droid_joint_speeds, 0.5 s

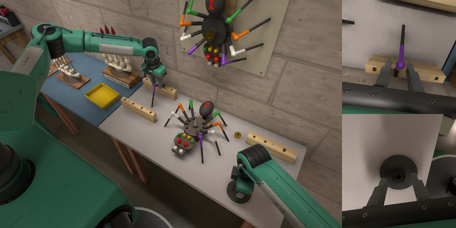R joints 71 68 -91 124 -107 79 -47, 441 -319 44, 0 0 -100, -97 -25 0, 48. L joints 97 35 -113 84 96 -71 47, 678 220 103, 4 1 -100, 1 100 1, 30. Torso joints 586. Base. Camera 103 -323 801, 50 41 -76, 56 -82 -8

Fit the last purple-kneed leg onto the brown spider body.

[0.00, 0.00, 0.00, 0.00, 0.00, 0.00, 0.00, 0.56, -0.04, -0.01, 0.00, -0.02, -0.02, 0.03, 0.00, 0.73, 0.000, 0.000, 0.000, 0.000]
